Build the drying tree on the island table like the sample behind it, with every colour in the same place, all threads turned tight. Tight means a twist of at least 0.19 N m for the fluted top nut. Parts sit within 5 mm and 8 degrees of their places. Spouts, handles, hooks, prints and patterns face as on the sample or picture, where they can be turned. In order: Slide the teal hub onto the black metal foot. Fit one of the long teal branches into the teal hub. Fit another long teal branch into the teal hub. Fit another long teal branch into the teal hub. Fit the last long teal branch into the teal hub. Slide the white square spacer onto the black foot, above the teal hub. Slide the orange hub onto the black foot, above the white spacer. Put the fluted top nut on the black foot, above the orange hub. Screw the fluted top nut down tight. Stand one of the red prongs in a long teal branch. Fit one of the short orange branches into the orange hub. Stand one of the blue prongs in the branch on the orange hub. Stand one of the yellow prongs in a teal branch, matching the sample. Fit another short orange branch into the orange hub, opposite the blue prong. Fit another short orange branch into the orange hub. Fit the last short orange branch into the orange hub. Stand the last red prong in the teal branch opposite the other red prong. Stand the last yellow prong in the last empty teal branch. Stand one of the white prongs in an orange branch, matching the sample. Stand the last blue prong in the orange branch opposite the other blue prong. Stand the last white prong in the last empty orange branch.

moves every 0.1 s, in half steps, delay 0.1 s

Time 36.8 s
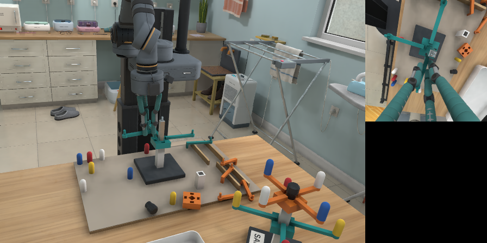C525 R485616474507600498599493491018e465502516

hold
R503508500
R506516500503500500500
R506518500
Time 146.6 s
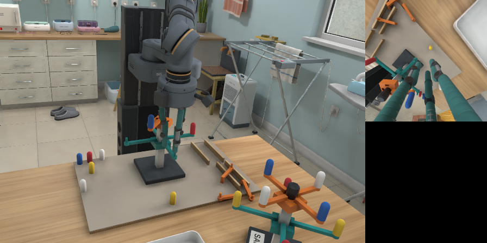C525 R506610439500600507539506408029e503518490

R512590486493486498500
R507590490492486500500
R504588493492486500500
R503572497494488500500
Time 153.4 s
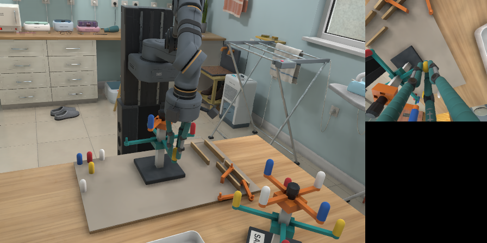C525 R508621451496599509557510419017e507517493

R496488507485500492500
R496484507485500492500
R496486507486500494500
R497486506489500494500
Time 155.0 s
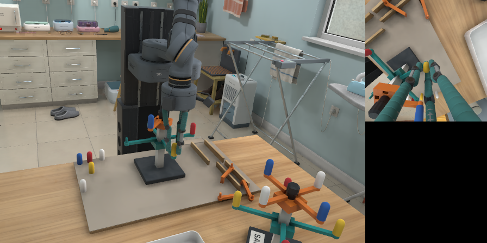C525 R507617452502600496558496418030e506508502

R500500500
hold
R500492500
R500474500
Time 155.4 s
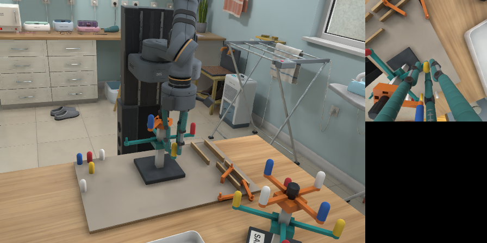C525 R507617452502600496558496418029e506508503

R504456502
R513448505500496500500
R534458515501492499500
R561480527503490500500
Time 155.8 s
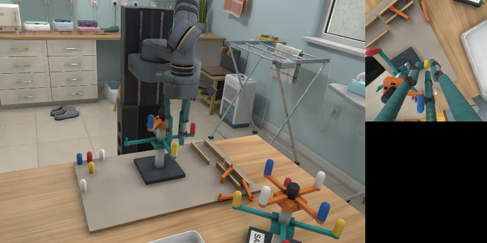C525 R510607454502600496560495420030e507503507

R582502535504488502500
R592516540503484500500
R589526539503484500500
R585532538503484500500
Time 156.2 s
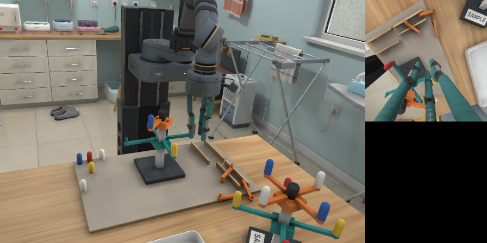C525 R529610462502600498568497427030e518503511

R584542536503484500500
R580552535501484499500
R570560530503484497497
R553564524503486497500
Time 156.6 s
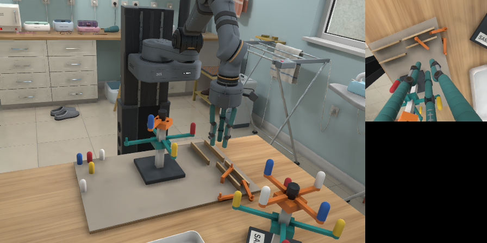C525 R546621470502600501577499436028e530509511

R539570515501488499500e537546487
R527574511501488499500
R517568509501490499500
R507552502500494500500
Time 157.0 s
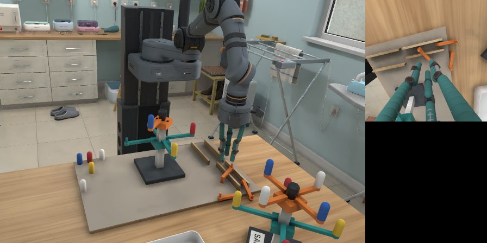C525 R553635473502600503582500442026e535517508

R503532500499496499500
R501512501
hold
hold
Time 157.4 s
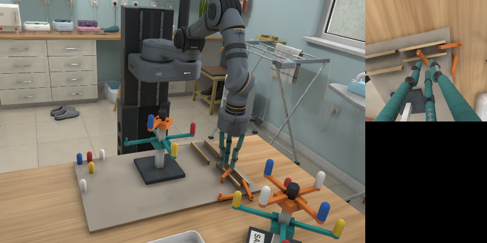C525 R553640473503600502583499444027e537522506

hold
R499518499503500500500
R500536500
R501542499501500499500
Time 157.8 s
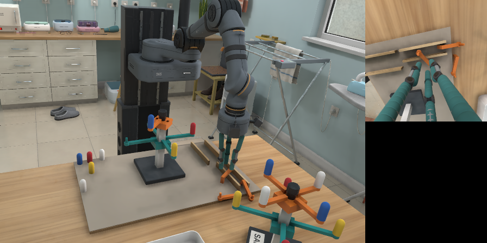C525 R553644473503600504583500445027e537525504

R501536501
R500520500
R500506500
hold
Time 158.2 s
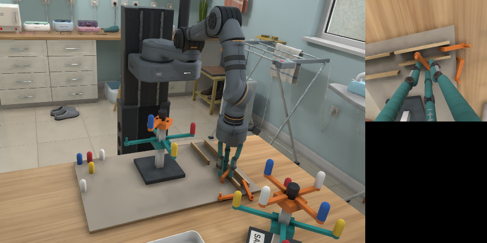C525 R553649473503600504583499445027e538528502

R500500500500500500483
hold
hold
hold
hold
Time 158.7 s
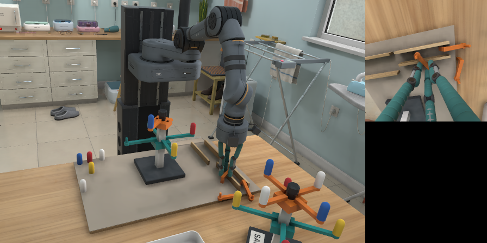C525 R553649473503600504583499445020e538528502

hold
hold
hold
R500498500
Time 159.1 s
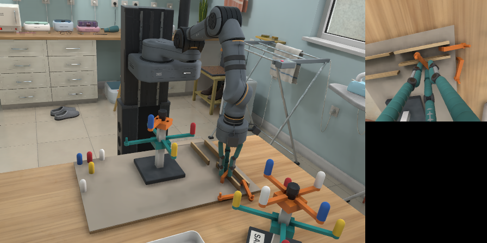C525 R553649473503600504583499445018e538528502

R500480500
R497458500
R490430507500496500500
R481410515499494501500
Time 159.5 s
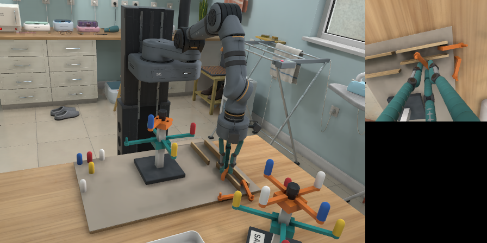C525 R553645473503600503583499445018e537525504

R470404523499492501500
R459408533501492501500
R448418541501492501500
R439426546500492503500
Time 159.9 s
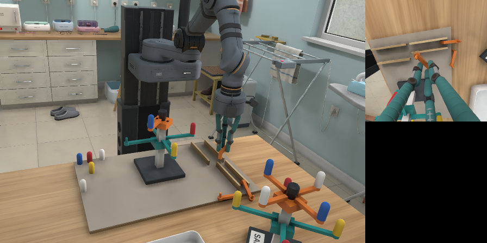C525 R546622478503600502586498450018e529504517

R435430550500492503500
R431434549503492503500
R424438544503492503500
R417442537501492501500
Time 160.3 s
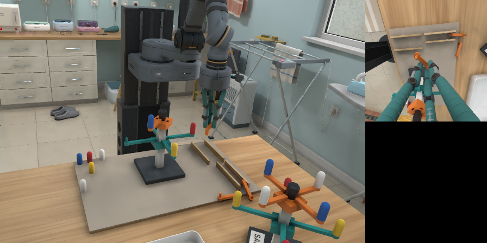C525 R531607489502600501589498455018e519492532

R409448526500490503500
R405456513500490503500
R402468499501492501500
R404482489503494503500
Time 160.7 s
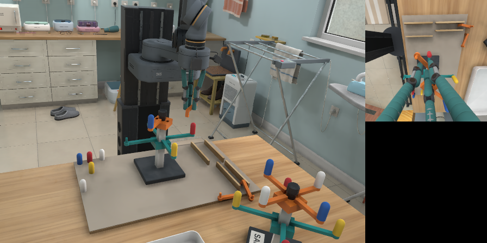C525 R514597493502600499592498461018e511487540

R425500488501494501500
R455514493
R482512498500498503500
R496504498
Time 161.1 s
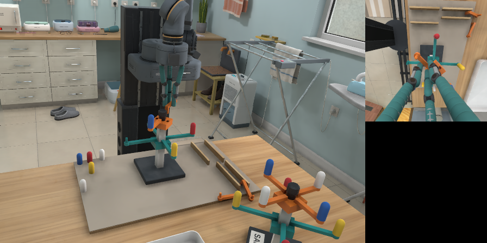C525 R498597491502600500593498464018e503487538

hold
hold
R499508499
R499516496497500500500
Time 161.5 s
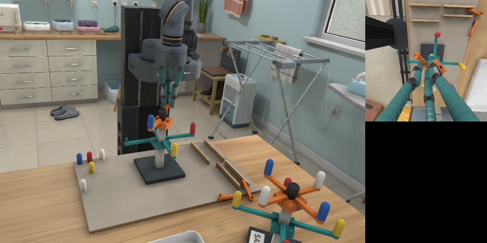C525 R498597491500600500594500465018e503487537

R499518496
R500514497
R500516500503500500500
R500522500
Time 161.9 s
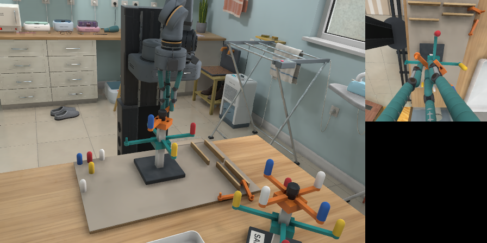C525 R497600491500600499594499465018e503488535

R500524500504500499500
R500524500
R500524500
R500522500
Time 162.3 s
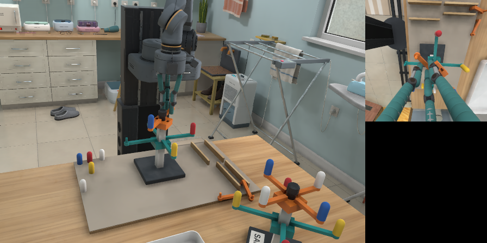C525 R497604491501600500594499465018e503489532

R500508500
R500500500
hold
R500500500500500500500
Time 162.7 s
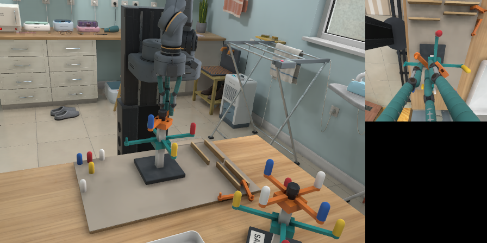C525 R497604491501600501594500465018e503489532

hold
hold
R500500500500502500510
R500500500500502500508
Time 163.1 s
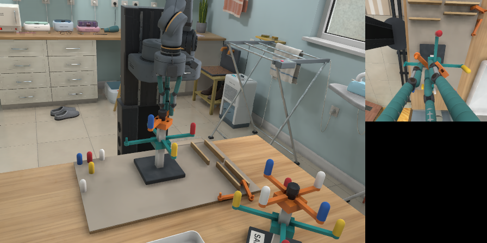C525 R497604491501600500594500465018e503489532

R500500500500500500500
hold
R501488499
R500468500
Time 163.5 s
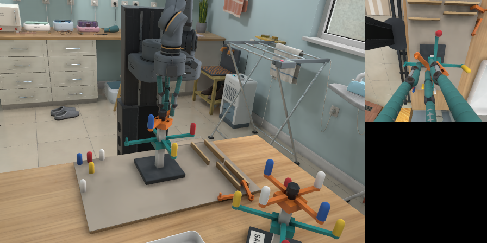C525 R497604491501600500593500464026e503489532

R501452499
R507444496
R524460485500494500500
R550496472500484500500
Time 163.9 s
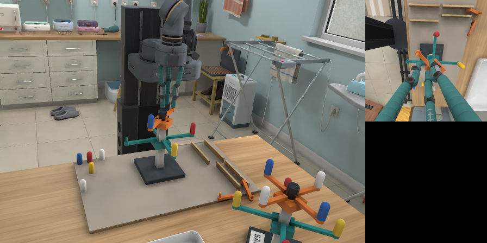C525 R499593490501600500594499465026e504487538

R570526461500474500500
R576544458500468500500
R575550460499464499500
R573552461497462497500
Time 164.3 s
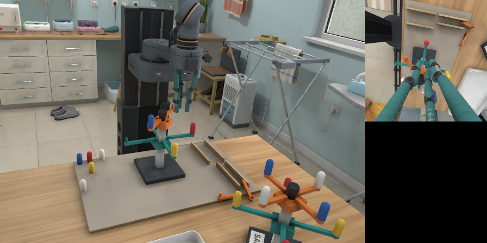C525 R514600482500600501599500484026e511491527

R572552460496462498497
R573552458496462498497
R575552460496462498500
R575554460496460498500
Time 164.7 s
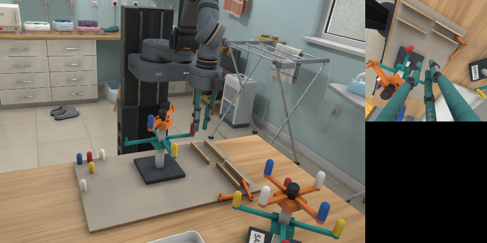C525 R527609474500600500600500509023e517497518

R575554460496460498500
R573552458496462498500
R572552457497462497500
R572554457497462497500
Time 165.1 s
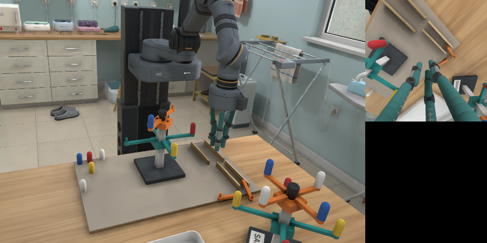C525 R546622464501600498591500541023e530512505

R573554458496462498500
R573554458496460498500
R573554458496462498497
R571554458496464498500
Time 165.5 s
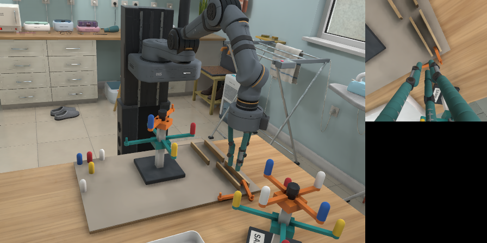C525 R562634456501600498575500566023e539528498

R559550464496474498500
R542542474499488499500
R523526484499496499500
R509512492
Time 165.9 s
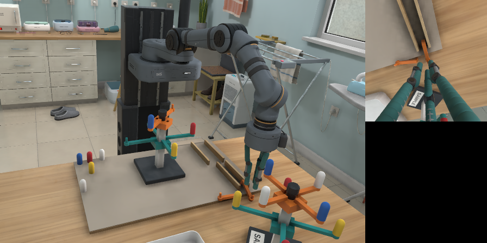C525 R573644449501600497564501576020e544544495

hold
hold
hold
R503518497
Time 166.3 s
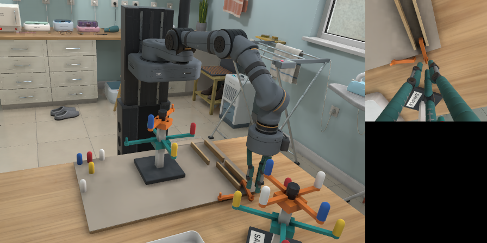C525 R574645449502600497564501577020e544544495

R503536497
R502544496
R502540496
R500524500
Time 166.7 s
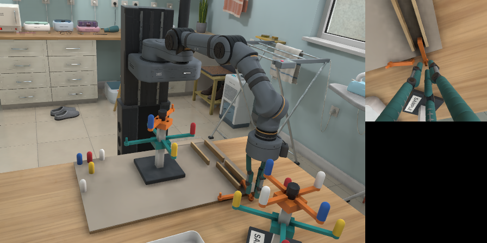C525 R574652448502600497564501577020e544552494

hold
hold
R500500500500500500480
hold
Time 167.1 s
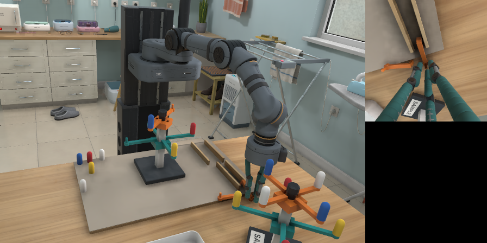C525 R574654448502600496564501577020e544552494

hold
hold
hold
hold
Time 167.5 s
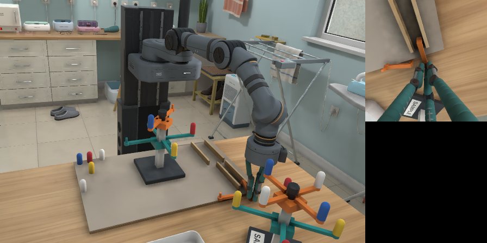C525 R574654448502600497564501577009e544552494

hold
hold
R500498500
R497486503
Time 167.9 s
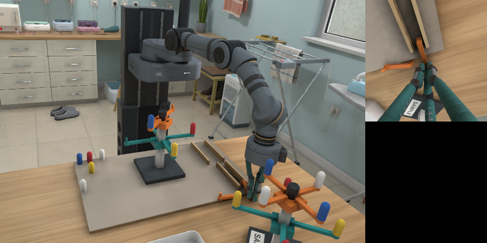C525 R574654448502600497564501577008e544552494

R494474505503502500500
R493468507504504502500
R491468508
R487472512503506500500
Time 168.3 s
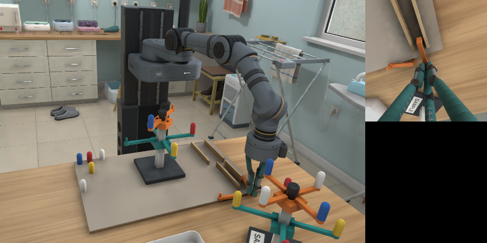C525 R573649449502600498566500575008e543546494

R480478516503514500500
R474488519501522501500
R471496522501530501500
R471500522501534501500
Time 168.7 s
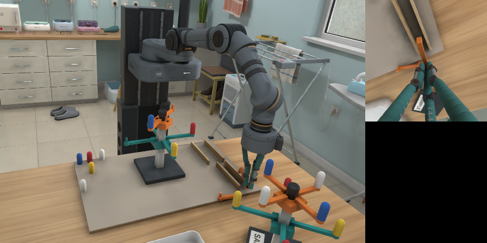C525 R569645452502600499573500569008e542539495

R470500520501534501500e494478511
R473500520501532501500e495480515
R477500519501528501500
R487500510500516503500
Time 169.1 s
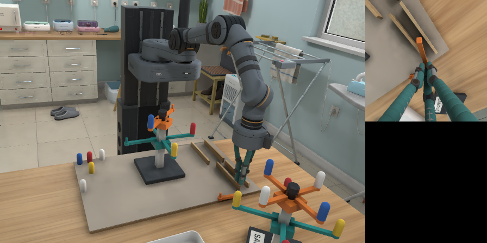C525 R563645457501600499588499548008e541534497

R494500503
R500500500500500500500
hold
hold
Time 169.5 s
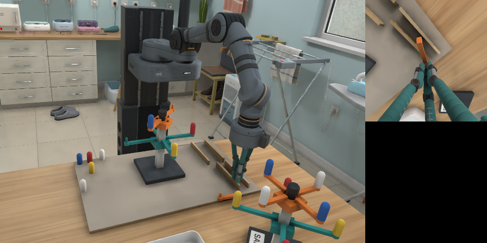C525 R561645458500600499591500542008e540532498

R499502499486500502500
R497506500473500503500
R500504503466500505500
R501502501464500506500
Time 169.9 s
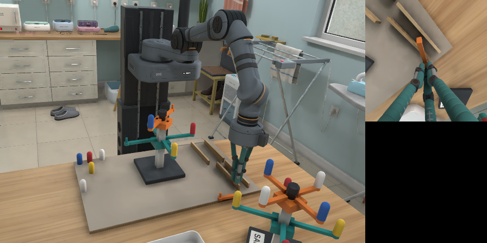C525 R560646458500599489591505541008e542529502

R504504502464500506500
R506504503469500505500
R503506506474498505500
R500506503481500504500
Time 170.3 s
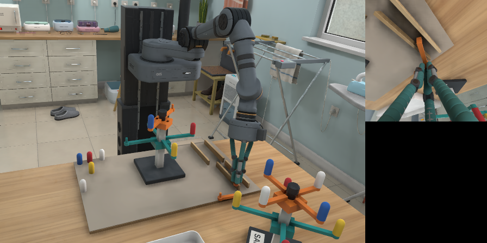C525 R561647458497593463591518538008e548532519

hold
R499504499499500501500
hold
hold
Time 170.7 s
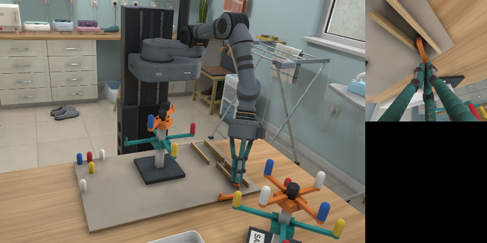C525 R561647459496591458590522537008e548534523

R500504500500500500514
hold
hold
R500504500
